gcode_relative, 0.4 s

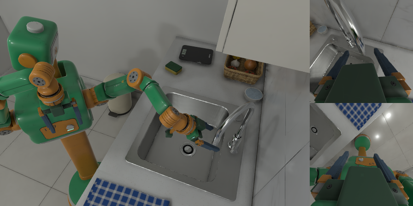R 225 45 1188, 0 0 -100, 0 -100 0, 80. L 428 520 1104, 22 71 -66, 95 -32 -3, 80. Camera 754 131 1820, -60 27 -75, 40 92 1

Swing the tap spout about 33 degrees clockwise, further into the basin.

T2 G91 G1 X8.4 Y23.4 Z-18.2 A0.7 B-0.8 C1.2 S80.0
